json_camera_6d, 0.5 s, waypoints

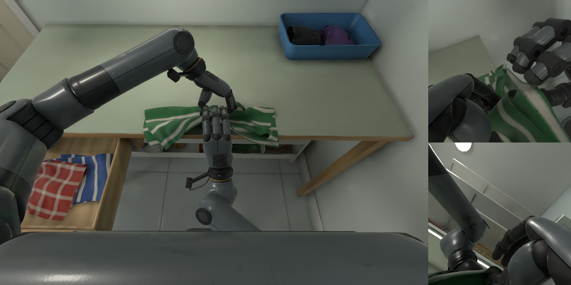R -11 -71 499, -8 -93 36, 1 -36 -93, 21, tips 17 28 124, 25 66 125, 6 66 124, -14 65 121. L 9 -79 586, -1 77 64, -100 0 0, 46, tips 17 -12 124, 26 -75 125, 6 -74 125, -15 -76 121. Base. Head 0 60. Camera 1310, 0 -50 -87
{"right": {"position": [-0.011, -0.071, 0.499], "rotation": [-0.997, 0.072, -0.041, 0.013, -0.361, -0.932], "gripper": 0.021, "thumb": [0.017, 0.028, 0.124], "index": [0.025, 0.066, 0.125], "middle": [0.006, 0.066, 0.124], "ring": [-0.014, 0.065, 0.121]}, "left": {"position": [0.009, -0.079, 0.586], "rotation": [0.000, 0.644, -0.765, -1.000, -0.005, -0.004], "gripper": 0.046, "thumb": [0.017, -0.012, 0.124], "index": [0.026, -0.075, 0.125], "middle": [0.006, -0.074, 0.125], "ring": [-0.015, -0.076, 0.121]}, "base": [0.000, 0.000, 0.000], "head": [0.002, 1.051]}

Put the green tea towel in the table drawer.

{"right": {"position": [-0.011, -0.071, 0.499], "rotation": [-0.997, 0.072, -0.041, 0.013, -0.361, -0.932], "gripper": 0.021, "thumb": [0.017, 0.028, 0.124], "index": [0.025, 0.066, 0.125], "middle": [0.006, 0.066, 0.124], "ring": [-0.014, 0.065, 0.121]}, "left": {"position": [0.009, -0.079, 0.586], "rotation": [0.000, 0.644, -0.765, -1.000, -0.005, -0.004], "gripper": 0.027, "thumb": [0.017, -0.022, 0.124], "index": [0.026, -0.065, 0.125], "middle": [0.006, -0.062, 0.125], "ring": [-0.014, -0.065, 0.121]}, "base": [0.000, 0.000, 0.000], "head": [0.001, 1.051]}
